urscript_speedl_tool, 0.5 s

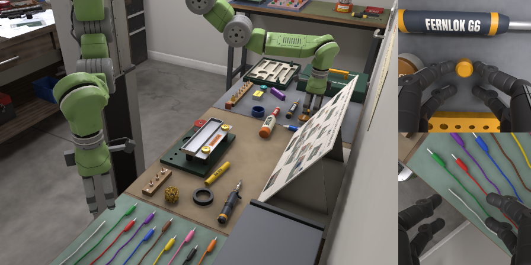R -220 558 573, 0 100 0, 33 0 -94, 56, tips 18 -36 147, 18 36 147, -18 36 147, -18 -36 146. L 439 675 1160, 0 100 0, 47 0 88, 20, tips 18 17 147, 18 -19 147, -18 -18 147, -18 18 147. Base. Camera 1551, 0 56 83, 100 -1 0

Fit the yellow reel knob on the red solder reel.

speedl(in_tool([0.000, 0.000, 0.000, 0.00, 0.00, 0.00]), a=5) # right
rq_move(143) # right
set_thumb([0.000, 0.000, 0.000]) # right
set_index([0.000, 0.000, 0.000]) # right
set_middle([0.000, 0.000, 0.000]) # right
set_ring([0.000, 0.000, 0.000]) # right
speedl(in_tool([0.011, -0.010, -0.042, 0.00, 0.00, 0.09]), a=5) # left
rq_move(252) # left
set_thumb([0.000, -0.015, -0.007]) # left
set_index([0.000, 0.020, -0.009]) # left
set_middle([0.000, 0.023, -0.008]) # left
set_ring([0.000, -0.020, -0.007]) # left
set_base([0.000, 0.000, 0.000])
